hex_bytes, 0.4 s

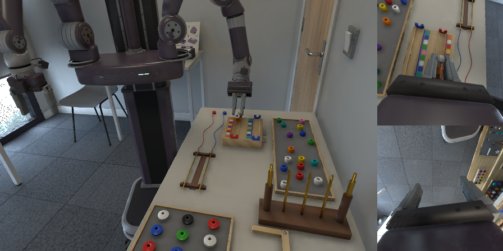R -534 316 739, 0 100 0, 100 0 -3, 94. L 161 432 852, -19 70 -68, -96 0 27, 21. Base. Camera 519, -4 49 87, 100 8 0

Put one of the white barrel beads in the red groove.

8008008008008008000007C280181B800800800CF4800800800
